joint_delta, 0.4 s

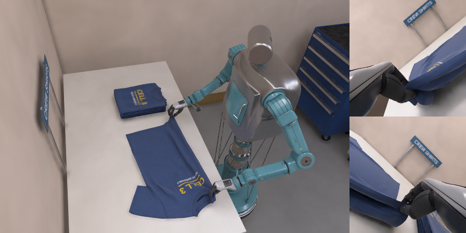R joints -14 31 -18 108 -24 -29 55, 418 -266 880, 44 2 -90, 90 1 44, 0, tips 16 38 124, 22 53 126, 3 52 124. L joints -30 30 5 108 24 -13 11, 362 356 881, 43 -8 -90, -90 -2 -44, 0, tips 14 -34 125, 17 -49 125, 4 -49 126. Torso joints 436. Base. Camera 825 1092 2258, -21 -68 -70, -96 26 4

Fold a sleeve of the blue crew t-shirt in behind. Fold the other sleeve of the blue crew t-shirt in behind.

R447461529474442556512500t503530486i497479490m501493496 L468493485464496563492501t503478492i502513495m501506497
